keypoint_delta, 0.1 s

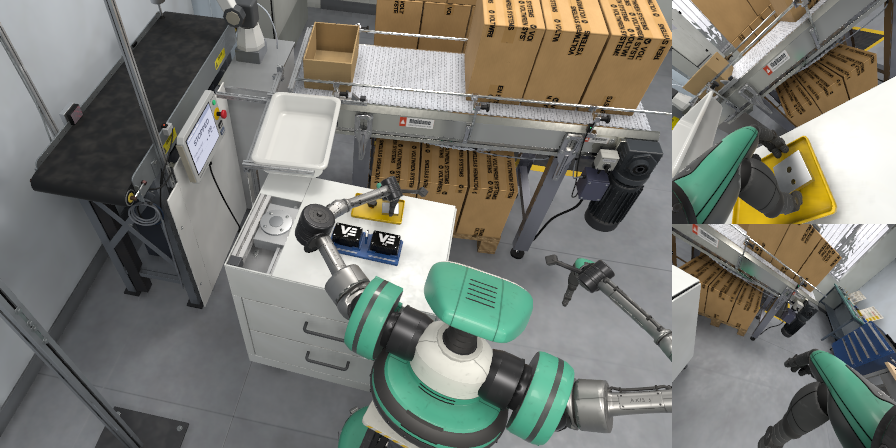R 657 1233 792, 0 100 0, 49 0 87, 96, tips 15 -12 123, 21 106 124, 4 106 125, -13 107 122, -28 104 102. L 207 1403 1231, 0 100 0, -7 0 -100, 57, tips 15 -11 124, 23 -83 125, 6 -83 125, -10 -40 66, -22 -39 60. Base. Camera 1433, 1 77 63, 100 -1 0

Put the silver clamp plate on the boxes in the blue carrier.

R500500500 L500509500500500495501500504t500500500i500500500m500501500r500500500l500500500 B500500500
